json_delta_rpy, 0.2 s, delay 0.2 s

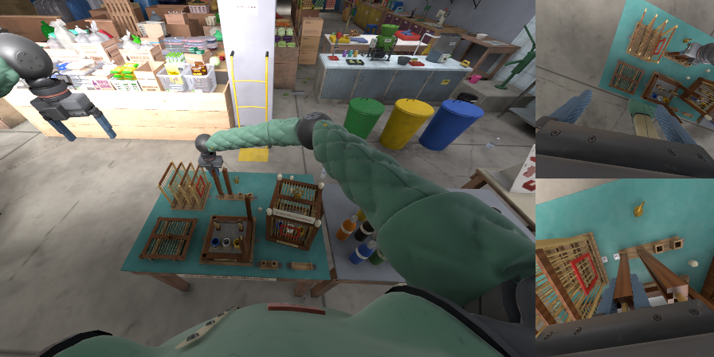R 825 202 955, -1 0 -100, -16 -99 0, 22. L 675 491 1339, 0 0 -100, 0 -100 0, 110. Base. Head -7 49. Camera 144 -1 1678, 65 -8 -76, -12 -99 1

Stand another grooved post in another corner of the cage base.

{"right": {"position": {"x": 0.4, "y": 0.4, "z": 19.9}, "grip": 0.00}, "left": {"position": {"x": 0.4, "y": 0.3, "z": -0.3}}}
